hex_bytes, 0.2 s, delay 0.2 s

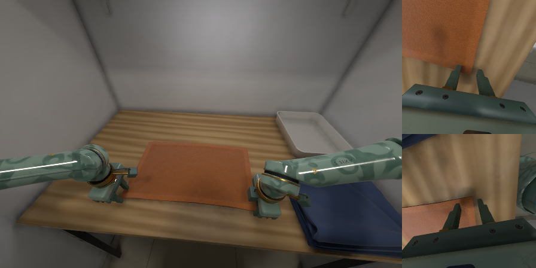R 183 499 206, 1 99 11, -9 11 -99, 39. L -281 502 249, 2 99 10, -9 11 -99, 37. Base. Head 5 41. Camera 1308, 0 66 75, 100 0 0

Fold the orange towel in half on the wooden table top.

7FC80484E800800800A60802806844800800800A9B800800800800800
